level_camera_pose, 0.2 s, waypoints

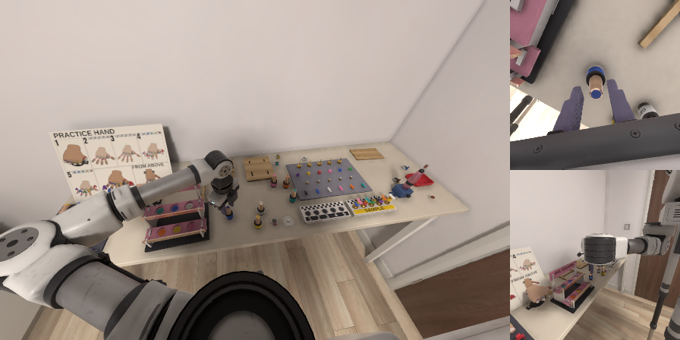R -104 554 355, 0 100 0, 51 0 86, 33. Base. Head -10 45. Camera 627, 0 71 71, 100 0 0
R474638339500600500551500586033 B500500500 E500500

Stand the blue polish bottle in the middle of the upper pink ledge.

R474641339500600500550500586030
